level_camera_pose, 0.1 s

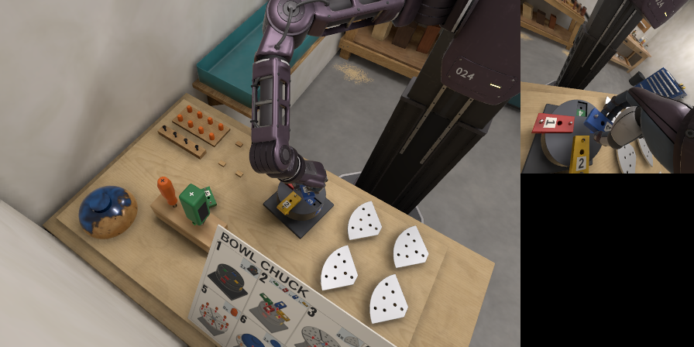R 119 696 384, 1 100 0, 97 -1 24, 24, tips 13 20 105, 20 56 105, 6 56 105, -9 36 47, -18 35 43. Base. Camera 854, 1 86 51, 100 -2 0
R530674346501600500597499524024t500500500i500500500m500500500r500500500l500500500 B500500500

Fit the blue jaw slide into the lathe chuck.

R532675345501600500591499541009t501512497i499494498m500494498
